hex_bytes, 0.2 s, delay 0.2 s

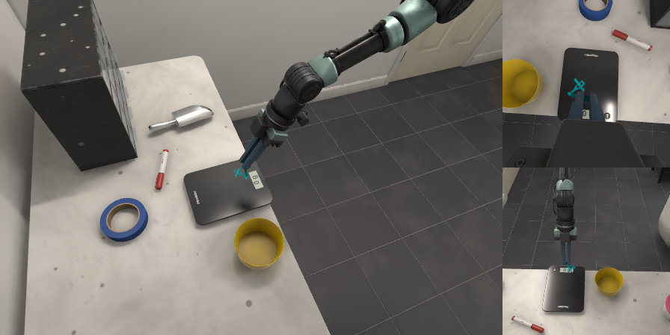R 20 580 425, -42 89 -16, -35 0 94, 9. Camera 721, 5 82 57, 100 -6 0

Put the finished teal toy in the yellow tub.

85C62F8658DD808678ED5
